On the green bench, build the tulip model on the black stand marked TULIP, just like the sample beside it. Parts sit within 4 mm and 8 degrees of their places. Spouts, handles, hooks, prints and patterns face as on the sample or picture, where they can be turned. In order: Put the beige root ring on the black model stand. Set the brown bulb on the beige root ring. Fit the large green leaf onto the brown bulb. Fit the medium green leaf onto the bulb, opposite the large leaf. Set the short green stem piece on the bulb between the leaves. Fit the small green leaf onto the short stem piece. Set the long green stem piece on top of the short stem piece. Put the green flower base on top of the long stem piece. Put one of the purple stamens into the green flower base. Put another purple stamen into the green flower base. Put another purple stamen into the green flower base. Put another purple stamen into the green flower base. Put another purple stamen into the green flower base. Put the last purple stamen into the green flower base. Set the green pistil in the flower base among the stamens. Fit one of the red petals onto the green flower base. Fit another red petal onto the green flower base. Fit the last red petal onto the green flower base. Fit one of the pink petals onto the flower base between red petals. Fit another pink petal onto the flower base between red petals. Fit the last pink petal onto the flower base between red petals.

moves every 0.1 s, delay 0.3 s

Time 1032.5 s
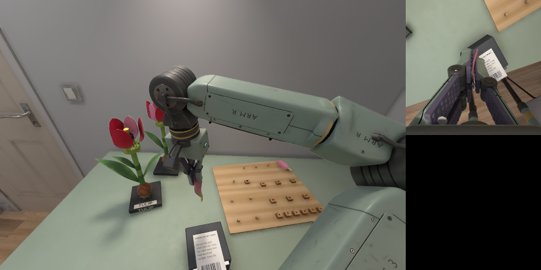C532 R492580325512599508593492465002e568538290 E514531

R436484508501485504500e447497532
R436483507502485504500
R435482507502484503500e442501525
R436483508502484503500e440507523
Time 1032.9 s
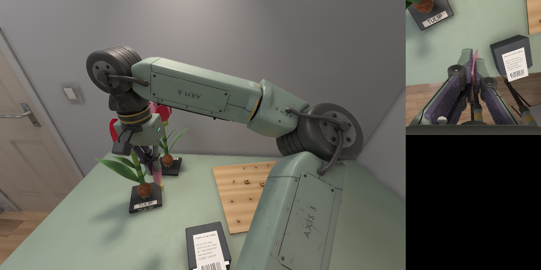C532 R464572328505599510599496487002e547538309 E514531

R436484510502485503500e440502514
R436483513503484503500
R442484524503484502500
R453488536502485501500
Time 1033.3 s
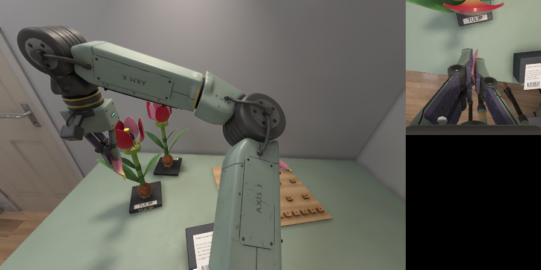C532 R437565331499599511599500510002e522537320 E514531

R476495542501489500500
R497501539500494499500
R506502525
hold
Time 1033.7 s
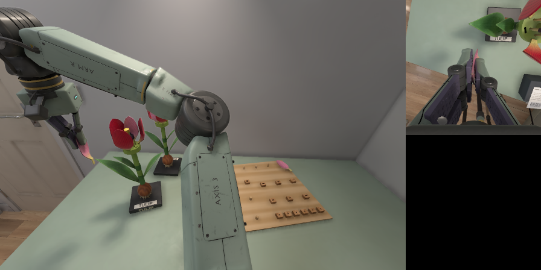C532 R413558340495599512595501532002e497537321 E514531

R501500502
hold
hold
hold
